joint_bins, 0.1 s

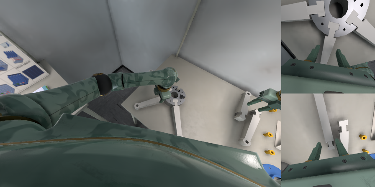R joints 42 70 -47 66 105 -91 48, 417 -597 108, 0 0 -100, -49 -87 0, 46. L joints 55 1 -78 82 87 -114 -130, 389 -57 75, 0 0 -100, -89 -46 0, 54. Torso joints 381. Base. Camera 114 12 618, 45 9 -89, 19 -98 0

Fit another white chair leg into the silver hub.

129 121 128 117 125 130 121 106 128 128 128 128 128 128 128 125 128 128 128 128
